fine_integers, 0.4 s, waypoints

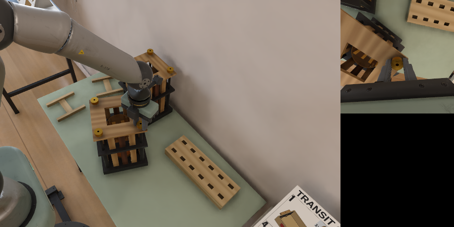R 490 4 274, 0 0 -100, 34 -94 0, 25. Base. Camera 214 -436 985, 42 46 -78, 78 -62 6
49033,402,27411,30939,5414,-69,2513,0,0,0

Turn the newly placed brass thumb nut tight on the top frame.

49163,539,27511,29806,9809,122,3612,1,11,4
